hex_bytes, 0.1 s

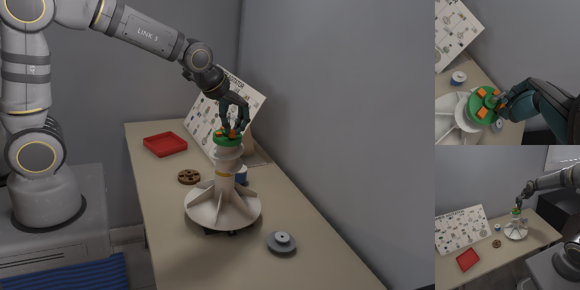R 54 368 785, 0 100 0, 93 0 37, 8, tips 13 30 105, 18 51 105, 4 50 105. Base. Camera 657, 2 47 88, 100 -5 0

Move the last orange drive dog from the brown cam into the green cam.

7F98018088278207EAFFF800800800800800800800800800800800800
